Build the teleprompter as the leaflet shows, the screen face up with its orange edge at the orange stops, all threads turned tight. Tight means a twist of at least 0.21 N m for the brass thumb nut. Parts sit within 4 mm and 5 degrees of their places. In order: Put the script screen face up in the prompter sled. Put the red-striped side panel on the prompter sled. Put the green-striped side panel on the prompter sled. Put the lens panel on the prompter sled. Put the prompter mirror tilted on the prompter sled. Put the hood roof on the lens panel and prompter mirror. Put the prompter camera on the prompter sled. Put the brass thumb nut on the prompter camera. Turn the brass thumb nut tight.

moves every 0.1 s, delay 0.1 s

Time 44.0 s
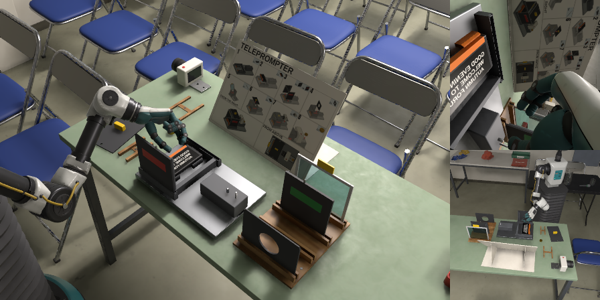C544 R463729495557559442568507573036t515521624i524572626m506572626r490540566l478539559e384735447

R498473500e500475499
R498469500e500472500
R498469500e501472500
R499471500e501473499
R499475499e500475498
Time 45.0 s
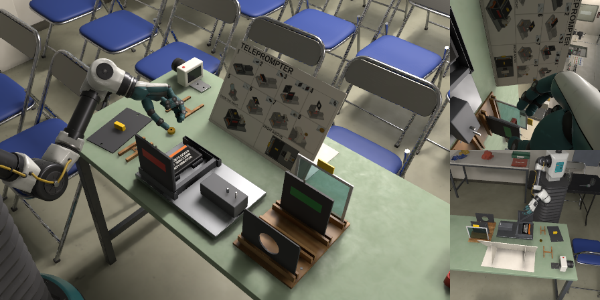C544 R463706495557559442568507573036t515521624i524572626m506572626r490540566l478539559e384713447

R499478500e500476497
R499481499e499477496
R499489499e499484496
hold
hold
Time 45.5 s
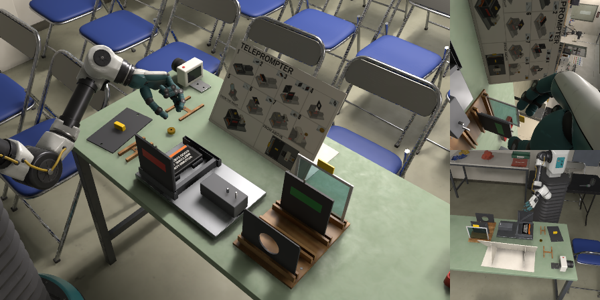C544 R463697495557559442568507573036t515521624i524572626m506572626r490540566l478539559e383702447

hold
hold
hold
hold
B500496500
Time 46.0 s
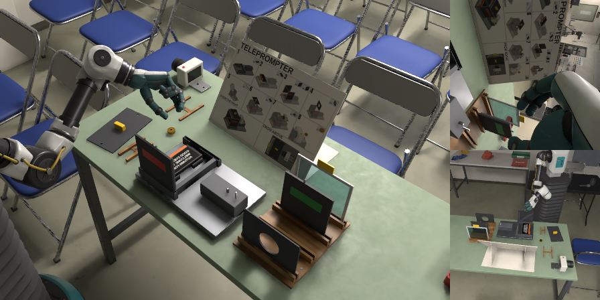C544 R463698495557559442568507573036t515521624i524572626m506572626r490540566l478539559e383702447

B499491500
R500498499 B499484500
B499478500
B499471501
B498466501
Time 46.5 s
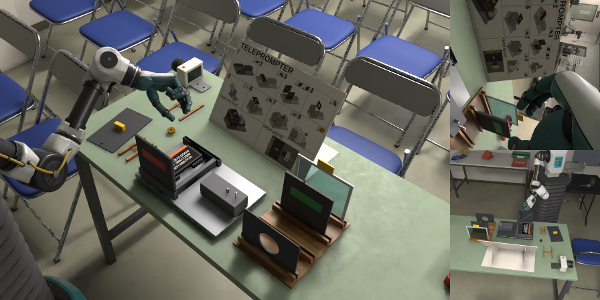C544 R469697492557558442568507573036t515521624i524572626m506572626r490540566l478539559e388702444

B498461501
B497457500
B497454500
B497451501
B498448501
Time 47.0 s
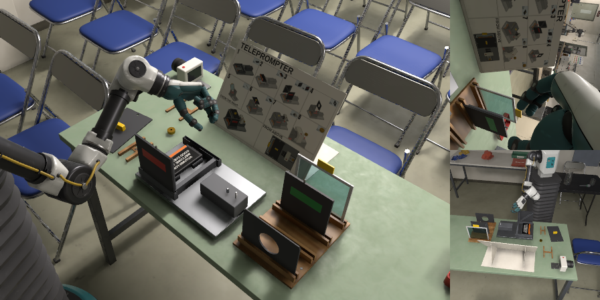C544 R488698482557559442567507574036t515521624i524572626m506572626r490540566l478539559e406702434

B497445501
B497445501
B497446501
B497447500
B497449500
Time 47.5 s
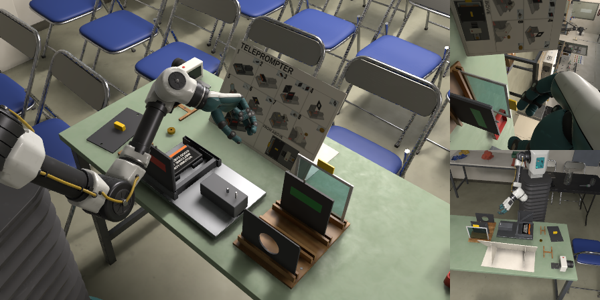C544 R513698470557559443567507574036t515521624i524572626m506572626r490540566l478539559e431702423

B497452501
B498455501
B498459501
B498463500
B498469500
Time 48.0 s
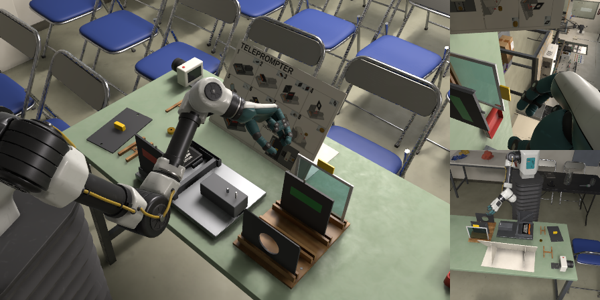C544 R534697460557559443567507574036t515521624i524572626m506572626r490540566l478539559e452702412

B499475500
B499481501
B499487501
B499493500
hold
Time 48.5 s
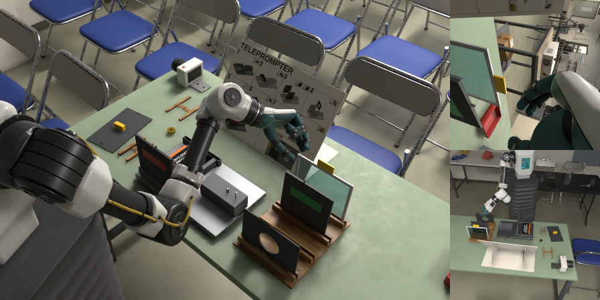C544 R543697455557559443567507574036t515521624i524572626m506572626r490540566l478539559e463702407

hold
hold
hold
hold
R502506498501500500500
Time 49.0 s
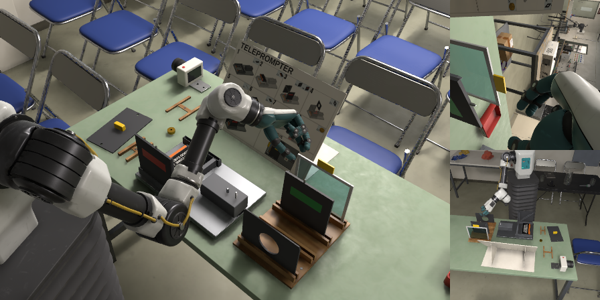C544 R543697455557558443567507574036t515521624i524572626m506572626r490540566l478539559e464702406

R504513498
R507524497502501500500
R510530497503501500500
R511533496503501500500
R510529497503501500500
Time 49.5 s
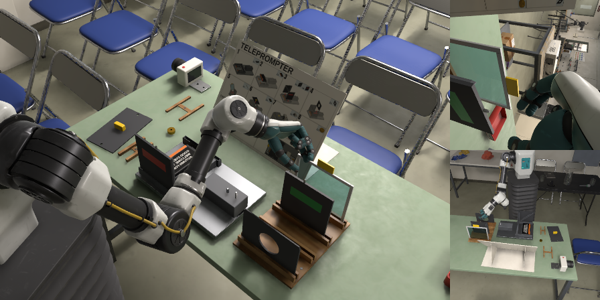C544 R547707454557560444568505573036t515521624i524572626m506572626r490540566l478539559e464703402

R506520498
R503511499
R501504499
hold
hold
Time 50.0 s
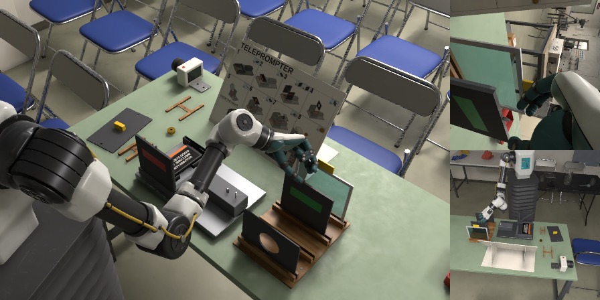C544 R550716453556561445568503573036t515521624i524572626m506572626r490540566l478539559e465704399

hold
R501506497
R504515494501500500500
R507524491
R508526490
R507521492
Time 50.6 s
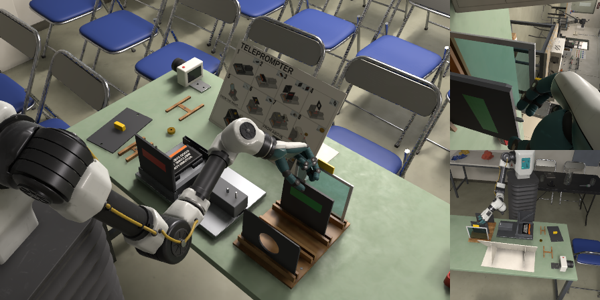C544 R552722451556562445568503573036t515521624i524572626m506572626r490540566l478539559e465705396

R504514494
hold
R499501499
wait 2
Rt500505500i500495500m500494500
hold
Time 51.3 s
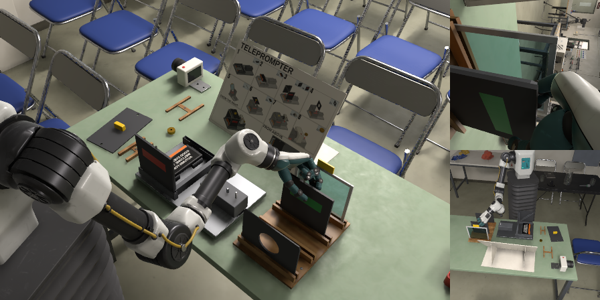C544 R554728449556562445568503573036t515521624i524572626m506572626r490540566l478539559e465705394

R499498500i500494500m500494499
Rt500504500i500494500m500494499
Ri500494500m500494500
Rt500504500i500494500
Rt500504500i500494500m500495500
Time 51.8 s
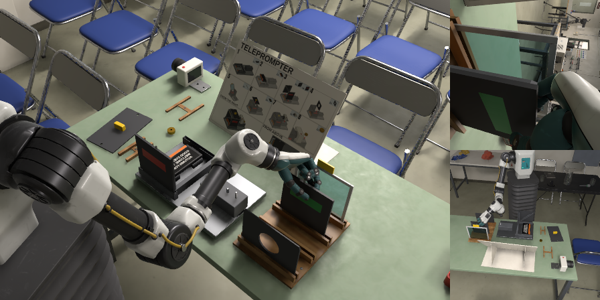C544 R554728449556562445568503573020t515528624i524563626m506563625r490540566l478539559e466705394

Rt500504500i500494500m500495500
Rt500504500i500494500m500495500
Rt500504500i500494500m500495500
Rt500504500i500494500m500494500
Rt499504500
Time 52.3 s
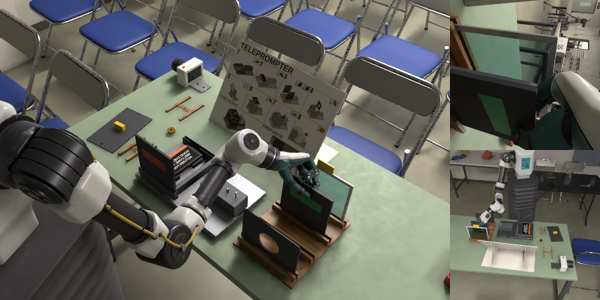C544 R554728449556562445568503573007t516534624i524555626m506555626r490540566l478539559e466705394

Rt500506498i499495498m500497498
Rt502522491i497489494m499492494r500501498l501501498
Rt504535482i495483491m498485490r500500497
Rt505538480i494480490m498483490r500500497l501501497
Rm498483490r500500497
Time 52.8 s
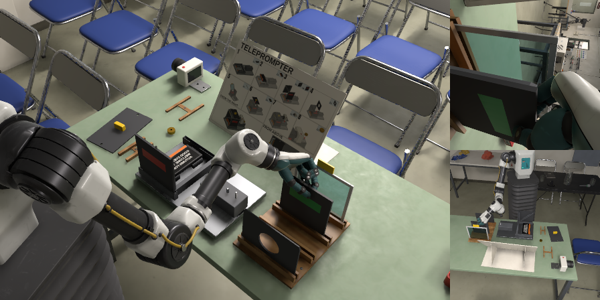C544 R554728449556562445568503573000t515537624i524552625m507552624r490540564l479540558e465705394

Rr500500497l500500498
Rr500500497l500500498
Rr500500497l500500498
hold
Rr500501498l502498500
hold
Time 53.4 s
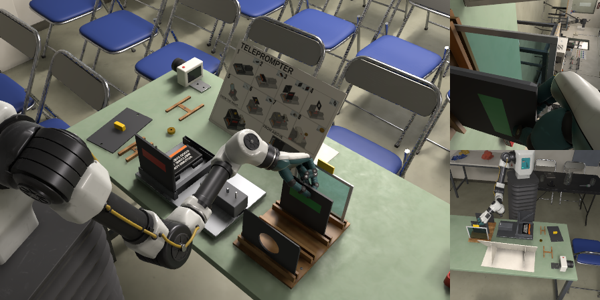C544 R554728449556562445568503573000t515537624i524552626m506552625r490541559l479539554e465705394

hold
Rr500500499
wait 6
R499487500
R499476500499499500500
R499463499498497502500
R499459497497495505500
R500461496495491508500
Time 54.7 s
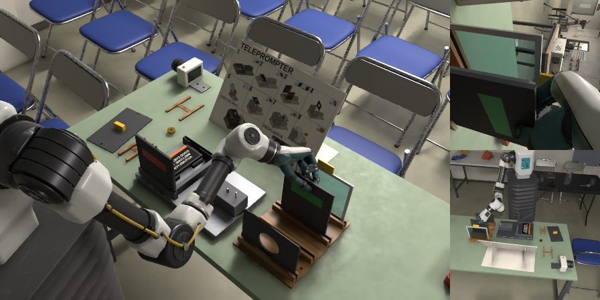C544 R554721449557562445567504574000t516537624i524552626m506552624r490541558l480538554e467704394

R500467494492488511500
R501472494491485513500
R501472494491485513500
R501472494491485513500
R501472493491485513500
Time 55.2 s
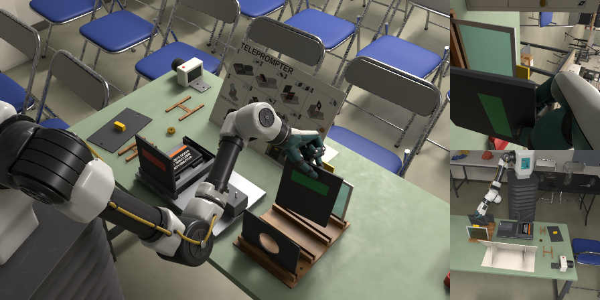C544 R555707447556565449549523584000t516537624i524552626m506552624r490541558l480538554e478698391

R501472494491485513500
R501472494491486513500
R501472494492486513500
R501473494492486513500
R500475494492485513500
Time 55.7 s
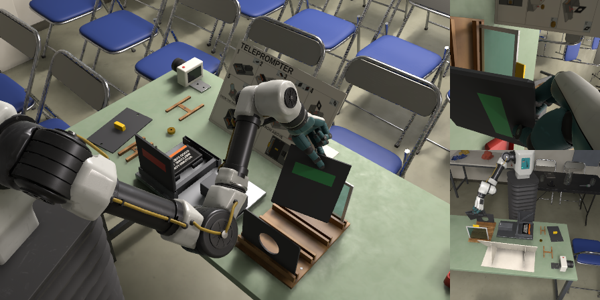C544 R556695444554570453521543588000t516537624i524552626m506552624r490541558l480538554e490688389

R500477495493484513500
R498481495494483512500
R497486496496483511500
R495492497498482511500
R494495498500482511500
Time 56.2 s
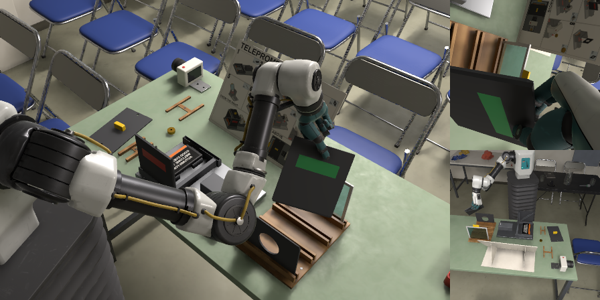C544 R556686442551575459488554584000t516537624i524552626m506552624r490541558l480538554e498677390

R493496499501482511500
R493497499501482510500
R493496500502481510500
R492497500503481510500
R492497501504481509500
